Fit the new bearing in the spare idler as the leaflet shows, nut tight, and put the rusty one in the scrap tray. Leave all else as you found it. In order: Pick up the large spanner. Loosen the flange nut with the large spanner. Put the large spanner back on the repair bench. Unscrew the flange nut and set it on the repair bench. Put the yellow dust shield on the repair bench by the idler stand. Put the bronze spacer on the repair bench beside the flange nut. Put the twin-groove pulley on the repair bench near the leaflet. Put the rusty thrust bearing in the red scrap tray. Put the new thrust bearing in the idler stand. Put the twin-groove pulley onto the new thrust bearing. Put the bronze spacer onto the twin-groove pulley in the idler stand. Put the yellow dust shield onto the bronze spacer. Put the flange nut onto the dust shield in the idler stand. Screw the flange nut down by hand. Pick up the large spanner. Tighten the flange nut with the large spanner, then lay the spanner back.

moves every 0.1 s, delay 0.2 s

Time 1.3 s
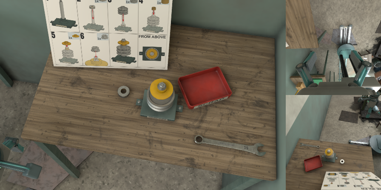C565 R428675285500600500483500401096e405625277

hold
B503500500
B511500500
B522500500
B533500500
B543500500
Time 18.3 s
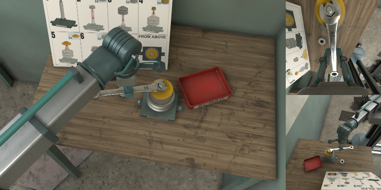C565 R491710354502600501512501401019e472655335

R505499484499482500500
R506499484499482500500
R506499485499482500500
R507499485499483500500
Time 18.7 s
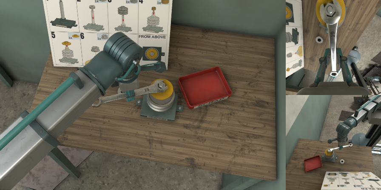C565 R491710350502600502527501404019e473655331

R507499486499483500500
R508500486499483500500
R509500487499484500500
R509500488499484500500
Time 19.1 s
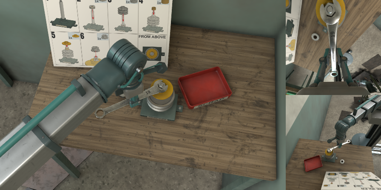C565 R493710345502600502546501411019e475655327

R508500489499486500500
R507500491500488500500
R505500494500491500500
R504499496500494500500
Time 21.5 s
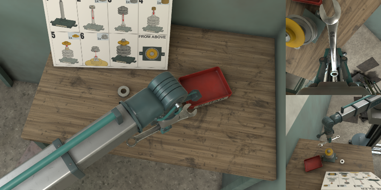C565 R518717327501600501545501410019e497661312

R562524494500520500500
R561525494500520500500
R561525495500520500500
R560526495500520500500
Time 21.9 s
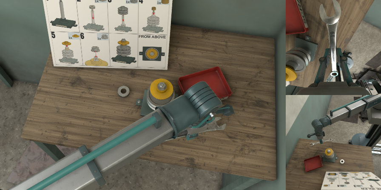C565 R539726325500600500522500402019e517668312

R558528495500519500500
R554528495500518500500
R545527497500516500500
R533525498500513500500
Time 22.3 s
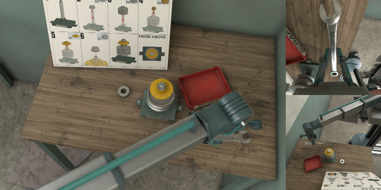C565 R559735323500600500499500400019e537676311

R519521498500508500500
R509516499
R502512500
R500508500
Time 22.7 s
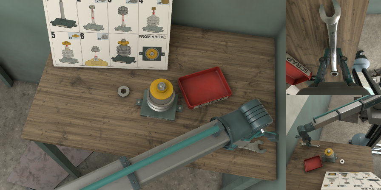C565 R572744322499600500483500402019e550684311

R500504500
R500502500500500500523
hold
hold
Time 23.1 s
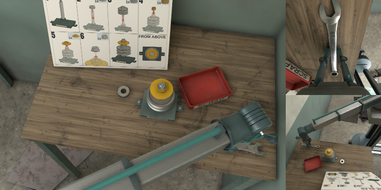C565 R573747322500600500482500402019e550688311

hold
hold
hold
hold
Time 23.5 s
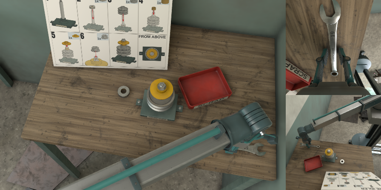C565 R573747322500600500482500402039e551688311

hold
R500493500
R499486501500501500500
R495479503500506500500
R490476506500512500500
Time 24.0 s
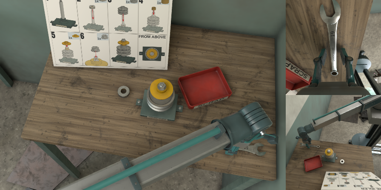C565 R573746322500600500482500402042e551687311

R484473510500519500500
R479471513500522500500
R475471515500524500500
R473472516500525500496
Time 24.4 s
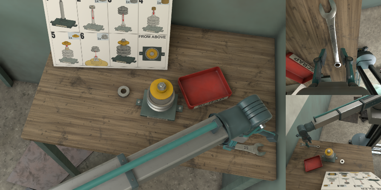C565 R569738324500600500467500405042e548681312

R473472517500525500500
R472473517500525500500
R472474517500524500500
R471474518500524500500
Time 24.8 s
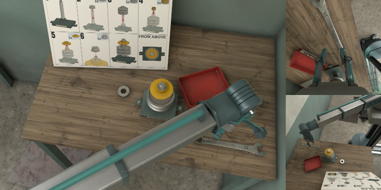C565 R560728329500600500442500419038e540672317

R471474518500525500500
R470475518500525500500
R470476519500525500500
R470476519500525500500
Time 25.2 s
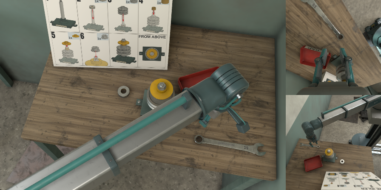C565 R551720336500600500421500439038e530664322

R470477519500525501500
R470477519500525500500
R469478519500524500500
R468479519500524500500
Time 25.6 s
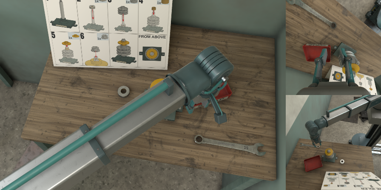C565 R541711342500600500407500464038e521657327

R468481520500524500500
R467481520501525500500
R467484520500525500500
R467488520500524501500
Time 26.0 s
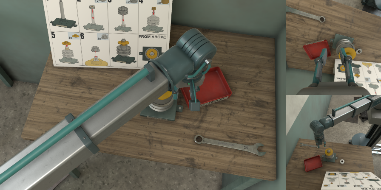C565 R530704349501600500400501492038e511650333

R471495518500521501500
R476501516500518500500
R484506510500514500500
R490508506500510500500
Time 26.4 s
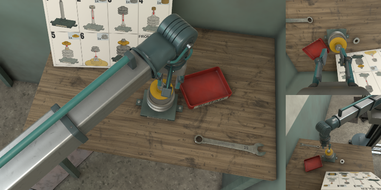C565 R519701355500600500402500519038e502647339

R496508503
R499506501501503500500
R500504500
R500502500500501500500
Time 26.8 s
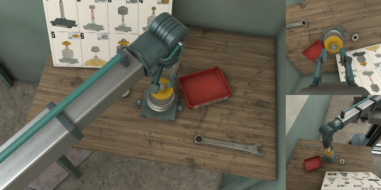C565 R516703358500600500405500530038e498648341

hold
hold
hold
R500502500500503500500
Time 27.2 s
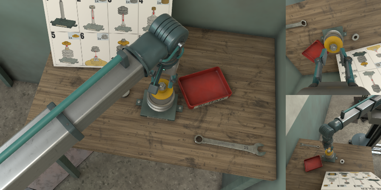C565 R516704358500600500405500531038e498649341

R500504500500505500500
R500507500500509500500
R500509500500511500500
R500510500500512500500
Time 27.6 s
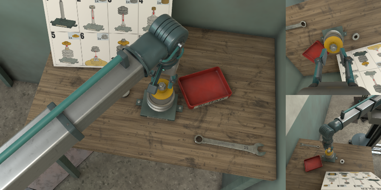C565 R516705358500600500406500535038e498650341

R500510500500512500500
R500509500500510500500
R500507500500508500500
R500505500501506500500
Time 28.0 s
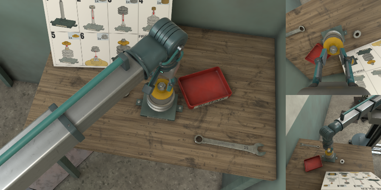C565 R516708358500600500412500547038e498653341

hold
R500501499500502500500
R500501500
hold
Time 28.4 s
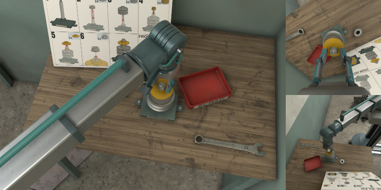C565 R516710358500600500415500553038e498654341

hold
R500500500500500500476
hold
hold
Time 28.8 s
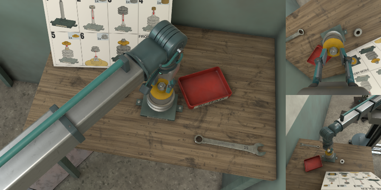C565 R516710358500600500415500553038e498654341

hold
hold
hold
hold
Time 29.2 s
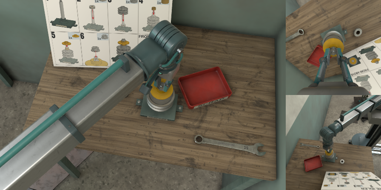C565 R516710358500600500415500553018e498654341

R500500500500500500495
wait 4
R500500500500477500500
R500500500500454500500
R500500500500436500500
R500500500500431500500
R500500500500429500500
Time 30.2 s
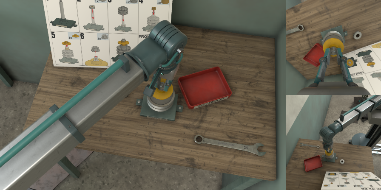C565 R516710358500600500406500534018e498654341

R500500500500428500500
R500500500500428500500
R500500500500428500500
R500500500500428500500
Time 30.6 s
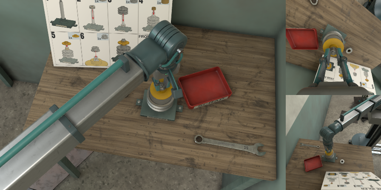C565 R516710358500600500411500455018e498654341

R500500500500428500500
R500500500500428500500
R500500500500429500500
R500500500500429500500
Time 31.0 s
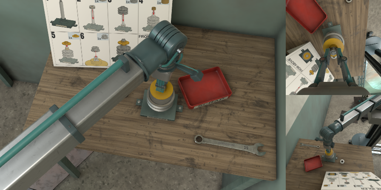C565 R516710358500600500474500404018e498654341

R500500500500428500500
R500500500500428500500
R500500500500428500500
R500500500500428500500
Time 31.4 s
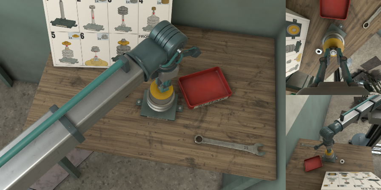C565 R516710358500600500553500415018e498654341

R500500500500428500500
R500500500500428500500
R500500500500428500500
R500500500500428500500
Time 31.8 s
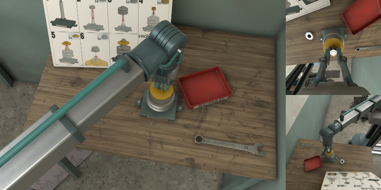C565 R516710358500600500599500483018e498654341

R500500500500428500500
R500500500500429500500
R500500500500429500500
R500500500500428500500
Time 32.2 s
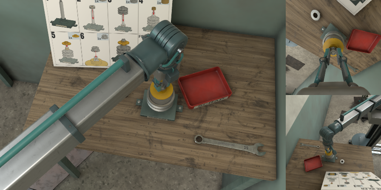C565 R516710358500600500579500562018e498654341

R500500500500428500500
R500500500500430500500
R500500500500435500500
R500500500500455500500
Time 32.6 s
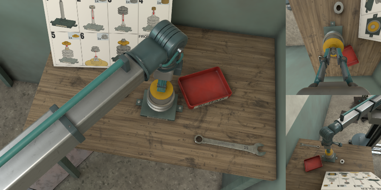C565 R516709358500600500507500600018e498654341

R500500500500476500510
hold
hold
hold
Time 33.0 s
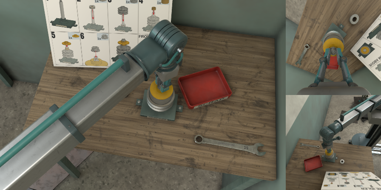C565 R516709358500600500451500587018e498654341

hold
hold
R500500500500523500500
R500500500500546500500
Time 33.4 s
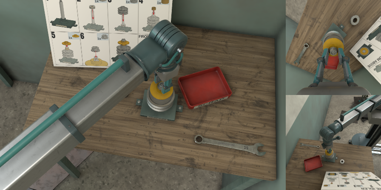C565 R516709358500600500449500586029e498654341

R500500500500564500500
R500500500500569500500
R500500500500571500500
R500500500500572500500
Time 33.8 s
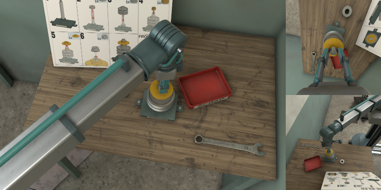C565 R516709358500600500498500600029e498654341

R500500500500572500500
R500500500500572500500
R500500500500572500500
R500500500500572500500
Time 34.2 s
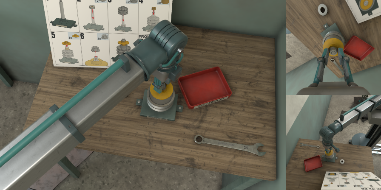C565 R516709358500600500572500569029e498654341

R500500500500571500500
R500500500500571500500
R500500500500572500500
R500500500500572500500
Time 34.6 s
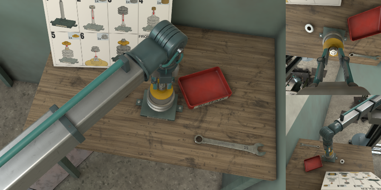C565 R516709358500600500600500493029e498654341

R500500500500572500500
R500500500500572500500
R500500500500572500500
R500500500500571500500
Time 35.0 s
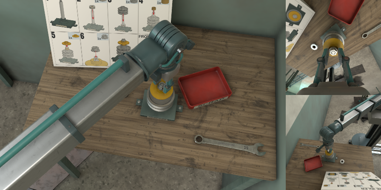C565 R516709358500600500561500421029e498654341

R500500500500571500500
R500500500500572500500
R500500500500572500500
R500500500500572500500
